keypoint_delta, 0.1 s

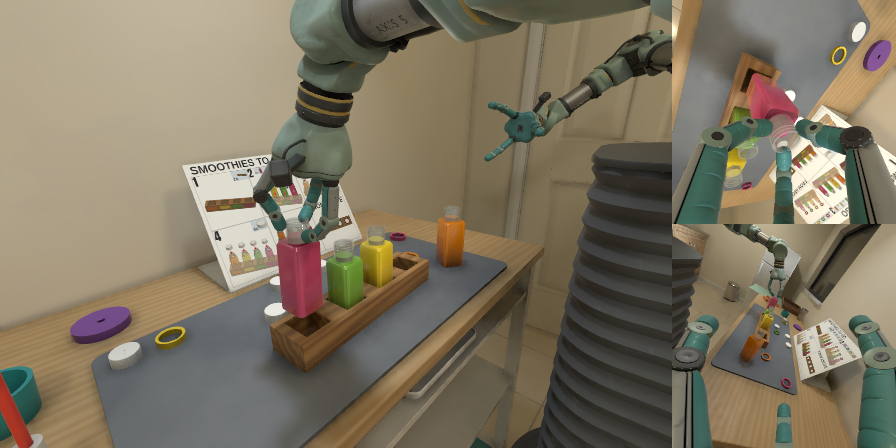R 456 57 892, -77 8 -63, -64 -1 77, 142, tips 0 -82 147, 71 41 147, -71 41 147. L -59 133 413, -28 91 29, -94 -21 -26, 29, tips 0 23 145, 19 -11 145, -19 -11 145. Base. Camera 346, -2 31 95, 100 5 0

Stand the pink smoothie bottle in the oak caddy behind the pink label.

R500500500500500500500500500 L503514501515503505488497498t500487494i483510490m518510491 B500500500
